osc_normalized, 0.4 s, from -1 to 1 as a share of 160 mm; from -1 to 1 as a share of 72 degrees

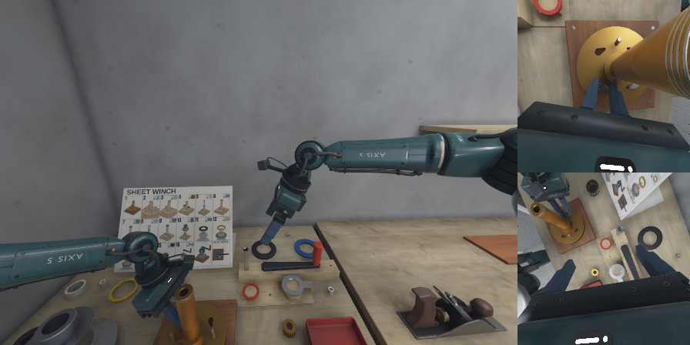R 470 -168 267, 19 39 -90, 90 -44 0, 110. L 440 65 74, -19 -32 -93, -87 50 1, 20. Base. Head -18 19. Camera 112 -29 543, 90 -28 -33, -30 -95 0

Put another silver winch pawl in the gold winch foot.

[0.000, 0.000, 0.000, 0.000, 0.000, 0.000, -1.00, -0.008, -0.002, 0.119, 0.003, 0.001, 0.000, 0.99, 0.000, 0.000, 0.000, 0.000, 0.000]
